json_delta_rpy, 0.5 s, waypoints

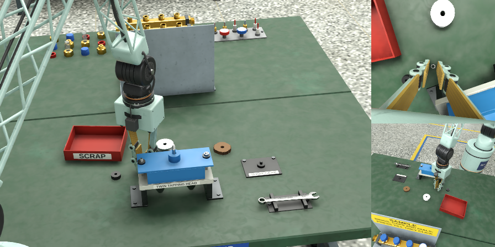R 236 -628 24, 0 0 -100, -92 -39 0, 23. Base. Camera -879 233 1137, 60 -56 -57, -69 -72 -3

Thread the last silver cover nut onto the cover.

{"arm": {"position": {"x": 0.0, "y": -0.1, "z": 0.0}, "grip": 0.00}, "base": {"forward": -0.1, "left": -0.1, "turn_left": 0.0}}
